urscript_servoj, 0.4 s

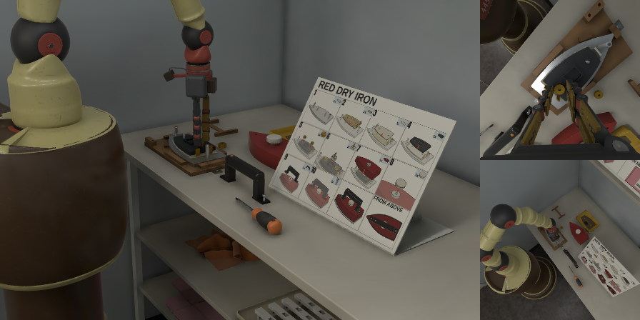R joints 7 5 44 108 0 22 44, 446 -50 73, 1 0 -100, 78 62 1, 30. Torso joints 252. Base. Camera -667 -1412 701, 63 68 -37, 74 -68 1
servoj([0.1220, 0.0955, 0.7682, 1.8905, 0.0063, 0.3779, 0.7748])
rq_move(197)
set_torso([0.252])
set_base([0.000, 0.000, 0.0000])

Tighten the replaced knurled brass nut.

servoj([0.1212, 0.0946, 0.7697, 1.8894, -0.0005, 0.3777, -0.1075])
set_base([0.000, 0.000, 0.0001])
